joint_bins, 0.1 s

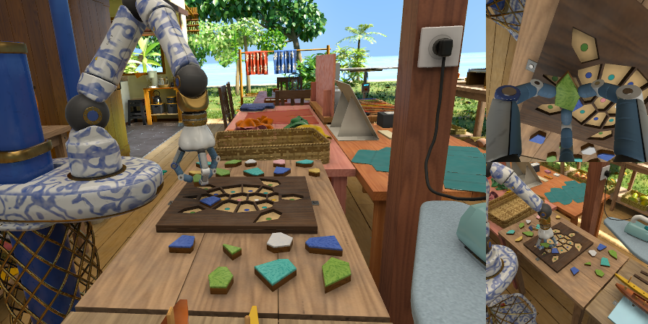R joints -42 29 -68 130 39 46 -50, 384 -93 57, 0 0 -100, 100 -5 0, 37, tips 0 -26 132, 23 13 132, -23 12 132. Torso joints 506. Base. Camera 579 -893 348, -10 95 -28, 99 9 -4

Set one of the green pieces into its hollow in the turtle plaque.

124 123 135 130 121 124 113 39 128 128 128 128 128 128 128 128 128 128 128 128 128
